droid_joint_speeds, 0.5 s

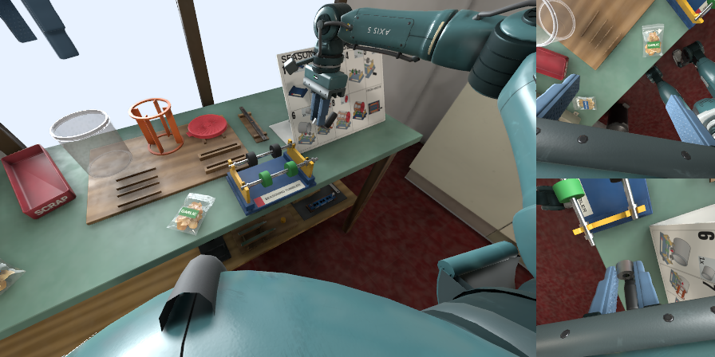R joints 104 37 -108 66 -72 91 -71, 558 -280 161, -10 2 -99, 99 14 -10, 21. L joints 142 23 -128 69 -42 97 -15, 495 183 395, 0 0 -100, -74 -67 0, 110. Torso joints 353. Base. Head -15 48. Camera 105 -22 479, 65 -17 -74, -26 -97 0

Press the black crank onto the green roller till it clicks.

[0.00, 0.01, 0.00, 0.00, 0.00, 0.00, -0.01, 1.00, 0.00, -0.01, 0.00, 0.00, 0.00, 0.00, 0.01, 0.00, 0.000, -0.009, -0.013, -0.038, 0.00, 0.00]
